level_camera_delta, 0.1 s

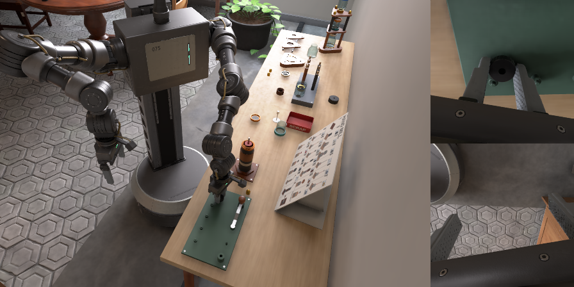R -317 802 682, 0 100 0, -9 0 -100, 110. L 52 1021 720, 0 100 0, -58 0 -81, 31. Base. Camera 1764, 2 70 71, 100 -3 0

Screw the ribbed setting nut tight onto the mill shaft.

R500500500 L501480501500493500491 B500500500
